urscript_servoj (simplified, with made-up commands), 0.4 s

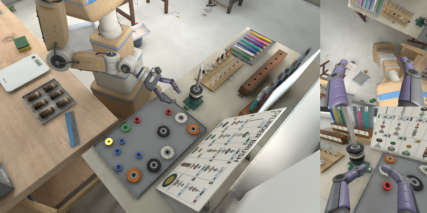R joints -5 23 -24 102 19 -29 111, 491 -303 86, 91 -2 -40, -3 -100 -1, 36, tips 0 -26 146, 0 26 146. L joints 148 -1 -146 66 -78 73 -137, 421 214 479, 0 0 -100, 0 -100 0, 126, tips 0 75 146, 0 -74 147. Torso joints 574. Base. Camera 621 -822 804, -20 51 -83, 93 37 1
right: servoj([-0.0827, 0.4046, -0.4124, 1.7741, 0.3329, -0.4991, 1.9345])
right: rq_move(183)
right: set_thumb([0.000, -0.026, 0.146])
right: set_index([0.000, 0.026, 0.146])
left: servoj([2.5868, -0.0155, -2.5517, 1.1465, -1.3593, 1.2733, -2.3986])
left: rq_move(0)
left: set_thumb([0.000, 0.075, 0.146])
left: set_index([0.000, -0.074, 0.147])
set_torso([0.574])
set_base([0.000, 0.000, 0.0000])

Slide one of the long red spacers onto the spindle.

right: servoj([-0.1231, 0.3746, -0.3865, 1.6176, 0.4136, -0.3559, 1.9650])
right: rq_move(200)
right: set_thumb([0.000, -0.024, 0.146])
right: set_index([0.000, 0.023, 0.146])
left: servoj([2.5858, -0.0132, -2.5470, 1.1486, -1.3604, 1.2685, -2.3966])
set_base([0.000, 0.000, 0.0001])
